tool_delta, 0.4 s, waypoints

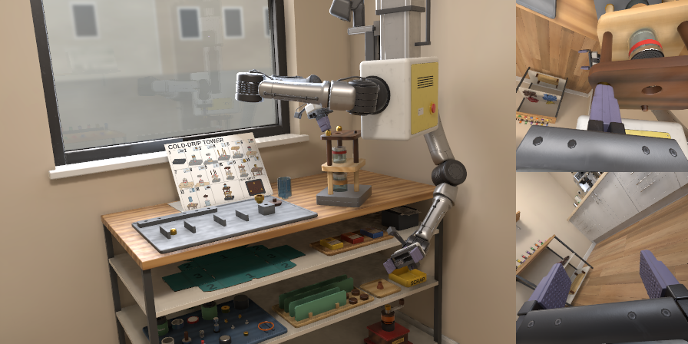R 438 662 1538, -56 -5 -82, -72 52 46, 94. L 248 238 1890, 27 91 -30, 74 0 68, 0. Base. Camera 1344, -1 21 98, 100 6 0

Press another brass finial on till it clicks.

R499499500 L504499516500500500501 B500500500
